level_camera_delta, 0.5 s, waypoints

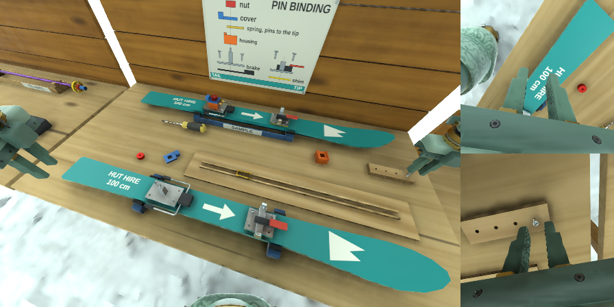R 574 448 291, 0 100 -2, 96 -1 -29, 20. L -403 313 211, -1 100 1, -10 -1 99, 24. Base. Head 0 49. Camera 502, 0 78 62, 100 0 0

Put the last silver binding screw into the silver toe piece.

R497522499501500500500 L500501500 B500500500
